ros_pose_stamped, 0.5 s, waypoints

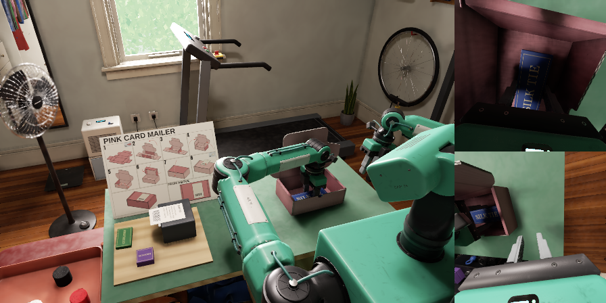R 545 -303 124, -1 26 -97, 2 -97 -26, 28. L 588 -107 17, 0 -1 -100, -100 -3 0, 54. Base. Camera -248 456 844, 81 -23 -54, -28 -96 -2
right_pose: {position: {x: 0.5455, y: -0.3028, z: 0.1245}, orientation: {x: -0.991, y: -0.012, z: 0.001, w: 0.131}}
right_gripper: {position: 0.0280}
left_pose: {position: {x: 0.5880, y: -0.1070, z: 0.0168}, orientation: {x: 0.717, y: -0.697, z: 0.003, w: 0.003}}
left_gripper: {position: 0.0540}
base: {forward: 0.0000, left: 0.0000, turn_left: 0.000}

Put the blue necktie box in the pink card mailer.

right_pose: {position: {x: 0.5454, y: -0.3030, z: 0.1245}, orientation: {x: -0.991, y: -0.012, z: 0.001, w: 0.131}}
left_pose: {position: {x: 0.5879, y: -0.1055, z: 0.0175}, orientation: {x: 0.717, y: -0.697, z: 0.003, w: 0.002}}
left_gripper: {position: 0.0441}
base: {forward: 0.0001, left: 0.0001, turn_left: 0.000}
